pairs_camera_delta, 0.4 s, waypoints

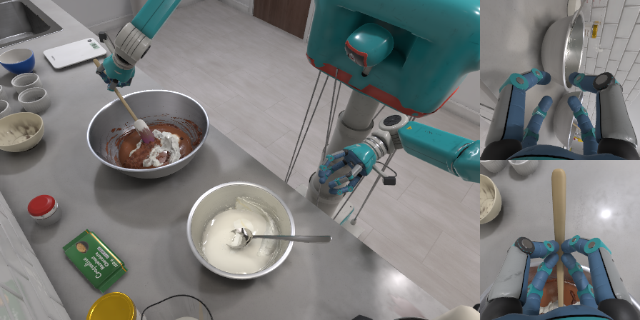R -391 -236 918, -58 27 76, 81 26 53, 9, tips 0 -11 120, 11 0 120, 0 11 120, -11 0 121. L 217 53 743, -81 58 -6, 16 13 -98, 35, tips 0 24 123, 25 0 123, 0 -24 123, -24 0 123. Camera 1614, 4 -66 -75

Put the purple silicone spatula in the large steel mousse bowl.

R: position x=+0 y=+5 z=+6 rotation rx=-0.1 ry=+0.0 rz=+0.0 grip=-9 thumb thumb_x=-2 thumb_y=+21 thumb_z=-16 index index_x=-26 index_y=-2 index_z=-20 middle middle_x=-6 middle_y=-28 middle_z=-22 ring ring_x=+35 ring_y=-2 ring_z=-35 | L: position x=+0 y=+0 z=+0 grip=-1 thumb thumb_x=+0 thumb_y=+0 thumb_z=-1 index index_x=+0 index_y=+0 index_z=+0 middle middle_x=+0 middle_y=+0 middle_z=+0 ring ring_x=+0 ring_y=+0 ring_z=+0
